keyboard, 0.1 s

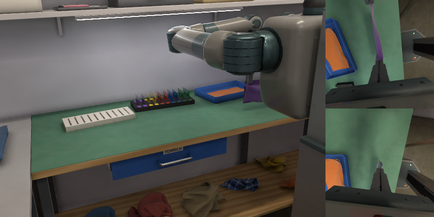R 574 379 1452, 1 100 -1, 35 -1 -94, 2. L 387 379 1380, 0 100 0, 35 0 -94, 2. Base. Camera 534, -1 34 94, 100 4 0

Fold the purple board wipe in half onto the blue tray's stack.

L> z2
